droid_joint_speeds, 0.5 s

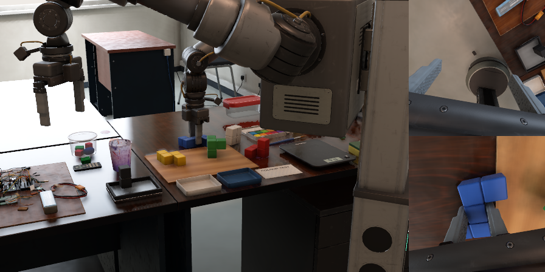R joints 88 40 -124 77 -55 6 -107, 554 -406 27, 0 0 -100, -84 55 0, 30. L joints 121 29 -123 94 -72 25 151, 560 272 303, 0 0 -100, 0 -100 0, 110. Torso joints 737. Base. Camera -187 1159 621, 39 -86 -32, -91 -41 -1

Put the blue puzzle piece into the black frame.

[0.23, 0.05, 0.16, 0.30, -0.31, -0.03, 0.55, 1.00, 0.00, 0.00, 0.00, 0.00, 0.00, 0.00, 0.00, 0.00, 0.000, 0.000, 0.000, 0.000]
